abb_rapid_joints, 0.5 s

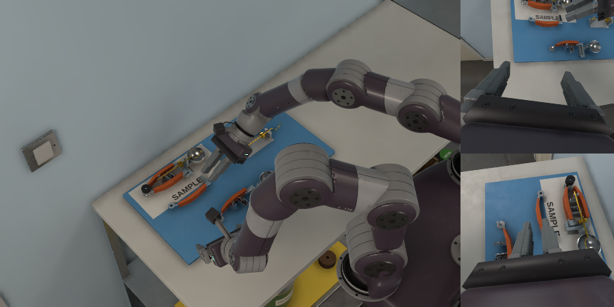R joints -22 75 1 59 71 41 56, 580 174 90, 12 72 -69, 99 -4 13, 20. L joints 48 1 53 114 100 39 23, 369 323 172, 64 -21 -74, -26 -97 5, 94. Torso joints 827. Base. Camera -239 803 1446, 48 -41 -78, -68 -73 -3
T_ROB_R: MoveAbsJ [-22.4,75.4,1.4,58.6,71.2,40.5,56.0], vmax, fine, tool0;
T_ROB_R: g_MoveTo 19.8;
T_ROB_L: MoveAbsJ [47.6,0.9,53.1,113.6,100.2,38.6,22.9], vmax, fine, tool0;
T_ROB_L: g_MoveTo 94.0;
Set_torso [827.4];
Set_base [0.0,0.0,0.0];

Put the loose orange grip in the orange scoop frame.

T_ROB_R: MoveAbsJ [-21.5,77.7,4.2,56.4,85.4,41.9,47.3], vmax, fine, tool0;
Set_base [0.1,0.1,0.0];
